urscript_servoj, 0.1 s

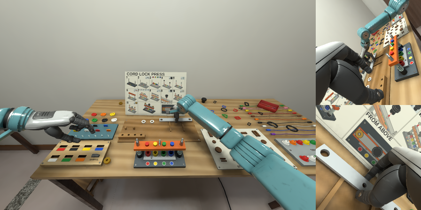R joints 73 13 -54 64 28 -70 40, 704 -117 24, 0 0 -100, 100 1 0, 12, tips 15 27 124, 15 65 125, 6 44 69. L joints 118 89 -102 122 132 -46 -48, 435 254 201, 15 -34 -93, -39 84 -37, 25, tips 15 -19 125, 16 -74 126, 6 -44 74. Torso joints 208. Base. Head 0 35. Camera 199 0 497, 81 0 -58, 0 -100 0
servoj([1.2716, 0.2265, -0.9372, 1.1106, 0.4919, -1.2220, 0.6895]) # right
rq_move(223) # right
set_thumb([0.015, 0.027, 0.124]) # right
set_index([0.015, 0.065, 0.125]) # right
set_middle([0.006, 0.044, 0.069]) # right
servoj([2.0635, 1.5609, -1.7781, 2.1354, 2.2996, -0.8060, -0.8336]) # left
rq_move(188) # left
set_thumb([0.015, -0.019, 0.125]) # left
set_index([0.016, -0.074, 0.126]) # left
set_middle([0.006, -0.044, 0.074]) # left
set_torso([0.208])
set_base([0.000, 0.000, 0.0000])
set_head([-0.0013, 0.6195])

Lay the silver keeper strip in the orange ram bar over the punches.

servoj([1.3072, 0.2438, -0.9488, 1.1854, 0.5188, -1.2979, 0.7193]) # right
rq_move(255) # right
set_thumb([0.017, 0.043, 0.120]) # right
set_index([0.018, 0.051, 0.121]) # right
set_middle([0.006, 0.044, 0.066]) # right
servoj([2.0626, 1.5614, -1.7789, 2.1357, 2.2996, -0.8052, -0.8348]) # left
rq_move(189) # left
set_thumb([0.016, -0.019, 0.125]) # left
set_head([-0.0016, 0.6224])
